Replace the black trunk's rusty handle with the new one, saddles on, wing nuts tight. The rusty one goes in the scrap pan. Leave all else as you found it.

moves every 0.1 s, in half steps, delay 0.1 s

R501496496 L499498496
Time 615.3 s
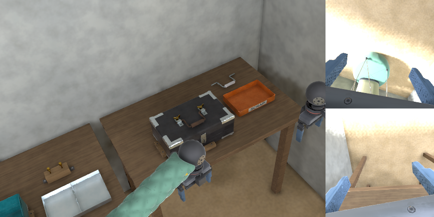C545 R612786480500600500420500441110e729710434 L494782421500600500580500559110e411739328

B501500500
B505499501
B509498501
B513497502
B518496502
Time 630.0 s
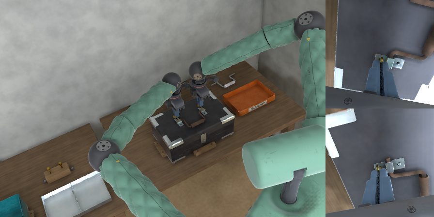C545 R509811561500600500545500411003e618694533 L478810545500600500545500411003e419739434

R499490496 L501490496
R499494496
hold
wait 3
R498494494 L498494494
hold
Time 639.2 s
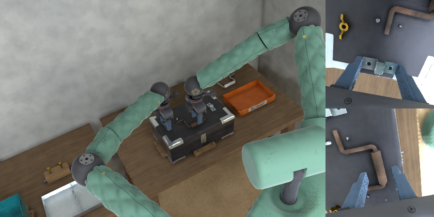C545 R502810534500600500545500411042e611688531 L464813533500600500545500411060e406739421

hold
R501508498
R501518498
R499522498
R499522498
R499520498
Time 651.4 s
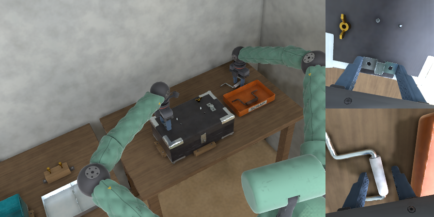C545 R569853637500600500562500422025e632745537 L464813533500600500545500411060e407754419

hold
R501494496 L501496496
hold
hold
hold
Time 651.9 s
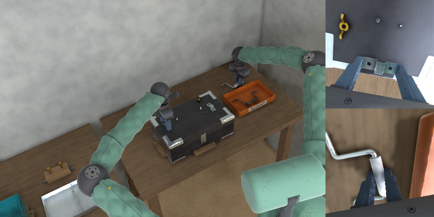C545 R569853637500600500562500422017e632745537 L464813533500600500545500411060e407754419

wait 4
R501468498
R501440498
R501414496
R501396496
R498386494
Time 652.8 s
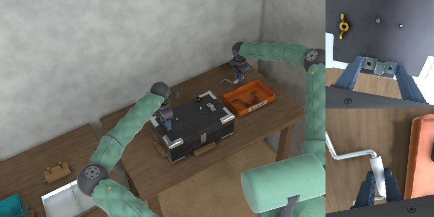C545 R569840637500600500562500422017e636739534 L464813533500600500545500411060e406754419

R495384489500502500500
R484390473e485462492
R475400457499502498500
R461420436499504498500
R450440419500504500500
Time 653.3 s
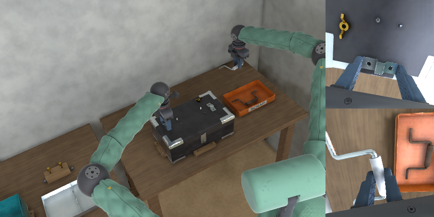C545 R565811630500600500561500421017e640725528 L464813533500600500545500411060e406754419

R445466410500504500500
R439482405498506501500
R439494405498506501500e480478495
R439498403500506500500e476476496
R439496403500504500500e474478497
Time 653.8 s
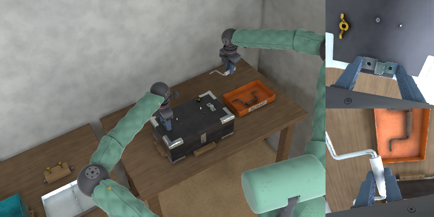C545 R549806605500600500557500418017e642716523 L464813533500600500545500411060e407754419

R439496403498504501500e471482500
R439496403498506501500e465482502
R439496405500506500500e461478501
R437496404501506502500e456476500
R439494403
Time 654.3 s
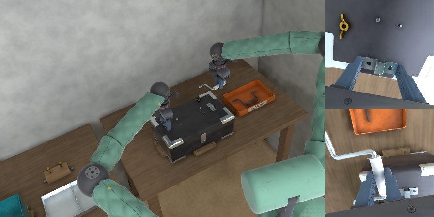C545 R532806579500600501552500415017e637708520 L464813533500600500545500411060e407754419

R439496403498504501500
R439496405498506501500e453496509
R439498403500506500500e457508517
R441500404500506500500e459518522
R442502408e455520523
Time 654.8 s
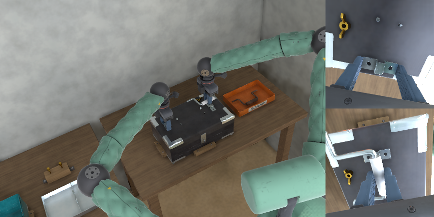C545 R515806554500600501548500412017e628705520 L464813533500600500545500411060e407754419

R447508415498504501500e450514521
R457514431e455526525
R469520449501502502500e464534527
R481524470e471528521
R492518486500502500500
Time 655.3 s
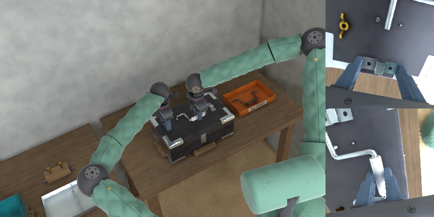C545 R503810535500600500545500411017e621709524 L464813533500600500545500411060e407754419

R498508492
hold
hold
R501496498
hold
hold
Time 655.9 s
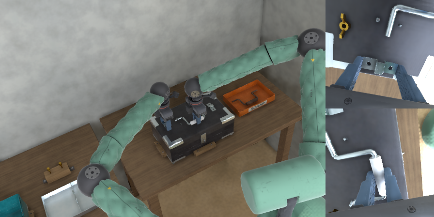C545 R502813534500600500545500411017e619709524 L464813533500600500545500411060e407754419

R499498498
hold
hold
hold
R501506498
R501516498
